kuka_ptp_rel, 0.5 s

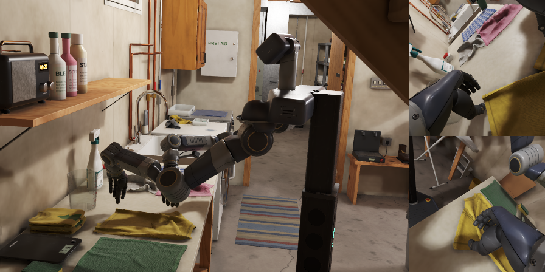R joints 13 62 -75 73 92 -78 -66, 425 60 65, -1 0 -100, -48 88 0, 36, tips 15 21 124, 21 72 125, 4 72 125, -13 73 121, -28 74 109. L joints 24 61 -53 52 74 -72 -61, 631 129 67, 8 2 -100, -32 95 -1, 36, tips 15 -22 124, 21 -72 125, 4 -72 125, -12 -72 122, -27 -74 109. Torso joints 616. Base. Camera -256 1576 673, 34 -92 -20, -93 -36 4

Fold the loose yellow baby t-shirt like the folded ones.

R: PTP_REL {A1 -1.77, A2 -3.12, A3 -0.84, A4 -6.18, A5 -1.24, A6 1.32, A7 -6.77}
L: PTP_REL {A1 -2.89, A2 -2.35, A3 0.62, A4 -6.10, A5 0.29, A6 3.40, A7 -5.99}
L: GRIP(36.0)
